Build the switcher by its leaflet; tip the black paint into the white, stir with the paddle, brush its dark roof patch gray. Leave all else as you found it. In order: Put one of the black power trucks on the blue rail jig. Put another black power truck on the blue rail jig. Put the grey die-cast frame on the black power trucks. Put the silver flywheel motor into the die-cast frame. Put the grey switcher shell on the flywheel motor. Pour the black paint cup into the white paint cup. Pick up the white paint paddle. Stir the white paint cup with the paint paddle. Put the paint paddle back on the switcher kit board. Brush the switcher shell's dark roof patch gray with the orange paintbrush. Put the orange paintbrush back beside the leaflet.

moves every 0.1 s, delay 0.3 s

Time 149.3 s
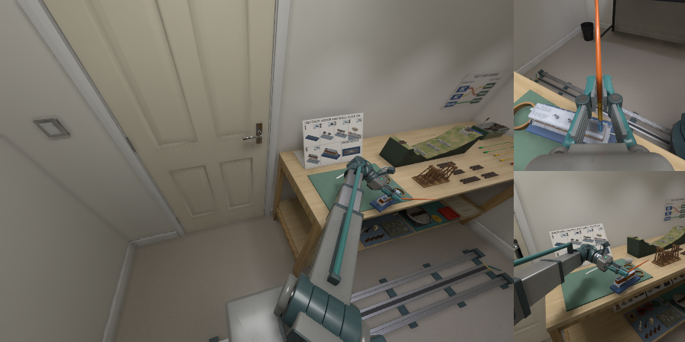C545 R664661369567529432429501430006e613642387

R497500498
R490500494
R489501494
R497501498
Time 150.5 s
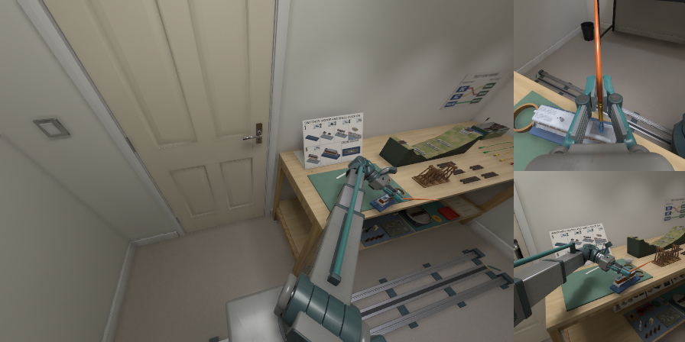C545 R666662370567529432429500430006e615643388

R502491550506495522500
R502496567509492529500
R502500580511489535500
R502502586513487536500
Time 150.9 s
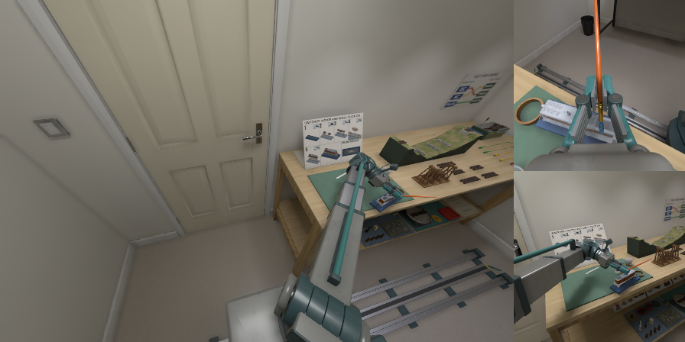C545 R667660377565538434430495429006e617636393

R502502588514485536500
R502502589515483536500
R501502589517481535500
R501502589518480533500
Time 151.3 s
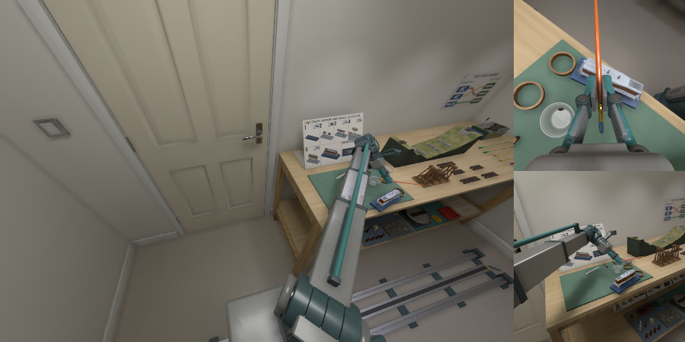C545 R667660404551569449446480419006e626621412

R501502589520479531500
R502502588521479529500
R502509582521480526500
R502517571519482522500
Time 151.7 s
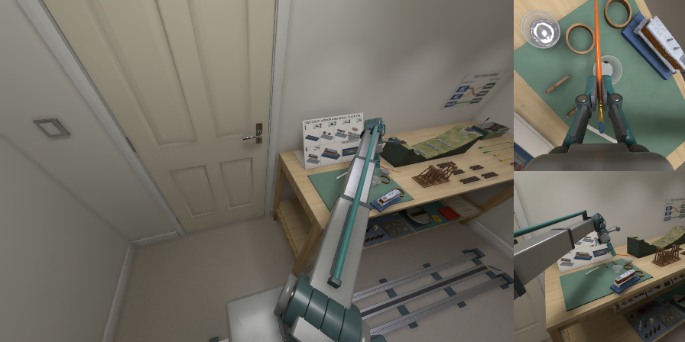C545 R668661433528592473473480406006e639610428

R501527549514487515500
R499533527
R495536509504497504500
R491536501
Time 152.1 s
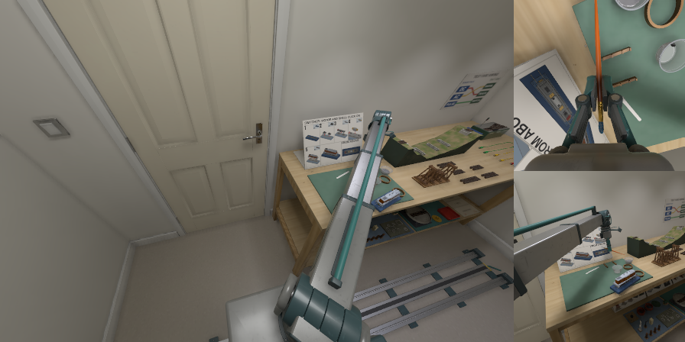C545 R668665458506600497497497400006e651610439

R489535499
R491533499
R494529500
R497523500
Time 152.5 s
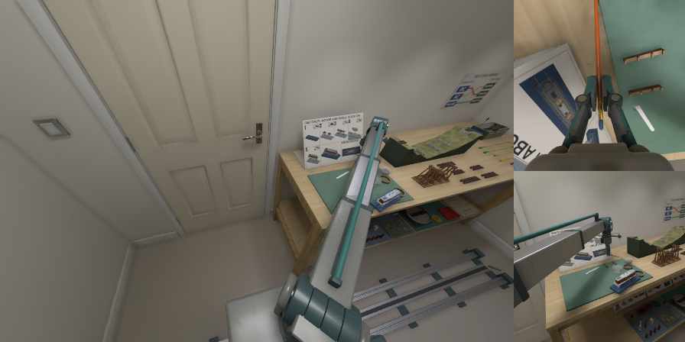C545 R666676460502600500500500400006e651620439

R498515500
R499510500
hold
R500503500
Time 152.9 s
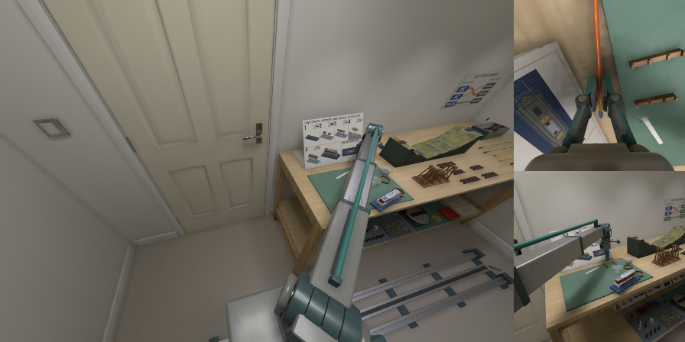C545 R665684460503600500500500400006e650627439

R500501500
hold
hold
R500500500500501500516
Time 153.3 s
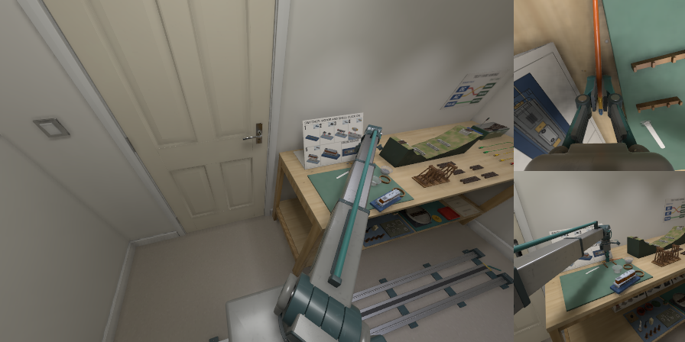C545 R664686460503600500500500400006e650629439

hold
hold
hold
hold
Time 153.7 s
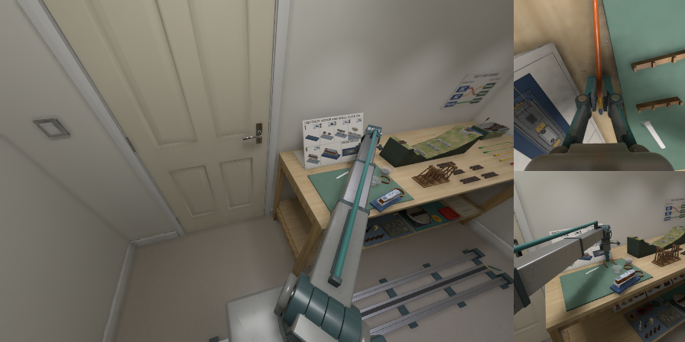C545 R664686460503600500499500400013e650629439

hold
hold
hold
R500487500
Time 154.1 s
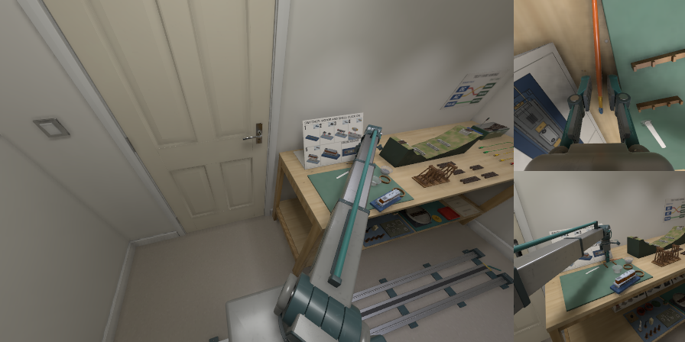C545 R664686460502600500499500400022e650629439

R500473500500499500528
R500455500
R500447499
R500449500
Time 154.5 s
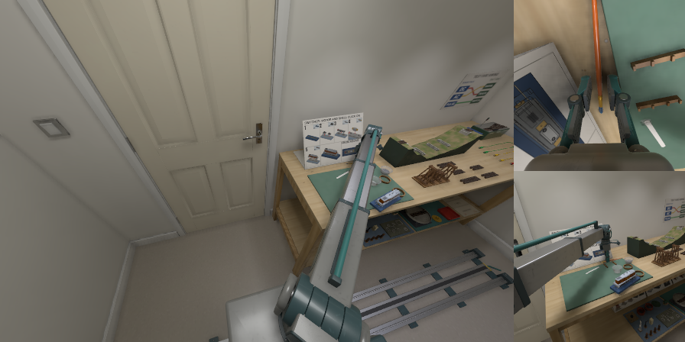C545 R664683460502600500499500400022e649626439

R500459500
R500475500
hold
hold
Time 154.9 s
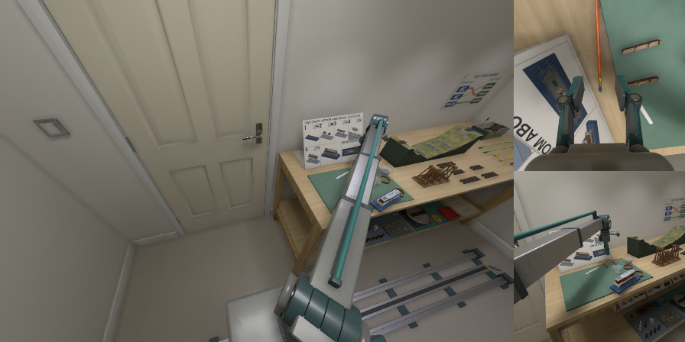C545 R665666460502600500500500400050e650611439

hold
hold
hold
hold
